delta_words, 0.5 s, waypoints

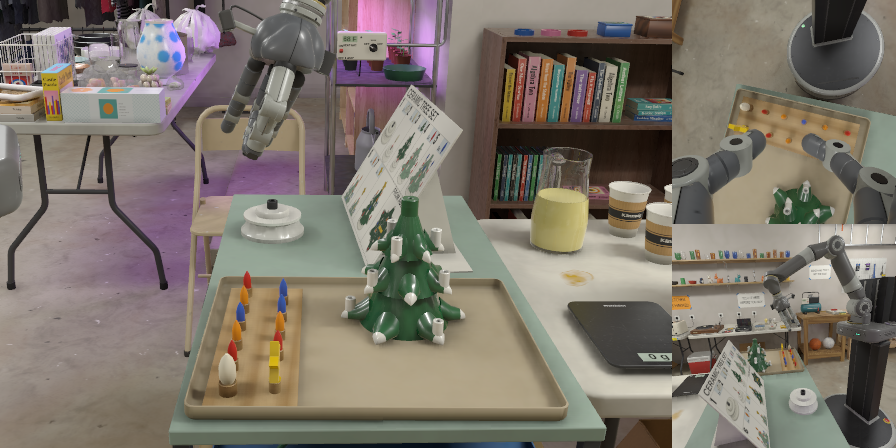R -107 257 989, -33 90 -27, -22 21 95, 35, tips 0 -30 176, 30 122 160, 0 28 178, -30 122 160. Base. Camera 555, 1 36 93, 100 -2 0

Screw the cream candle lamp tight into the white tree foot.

R right 2 down 24 near 66 tipaway 9 cw 29 tipright 16 open 1t500499500i500504497m500501500r500504497 B500500500
